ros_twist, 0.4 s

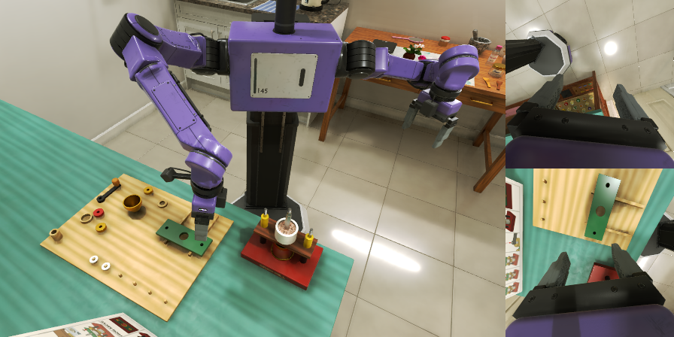R 553 -210 963, 0 -15 -99, -100 2 -1, 78. L 291 409 1051, 0 0 -100, 87 50 0, 94. Base. Camera 978 -98 1553, -72 1 -69, 0 100 2

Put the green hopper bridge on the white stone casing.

right_twist: {linear: {x: -0.065, y: -0.118, z: -0.137}, angular: {x: 0.23, y: -0.07, z: -0.67}}
right_gripper: {position: 0.078}
left_twist: {linear: {x: 0.000, y: 0.000, z: 0.000}, angular: {x: 0.00, y: 0.00, z: 0.00}}
left_gripper: {position: 0.094}
cmd_vel: {linear: {x: 0.000, y: 0.000}, angular: {z: 0.000}}
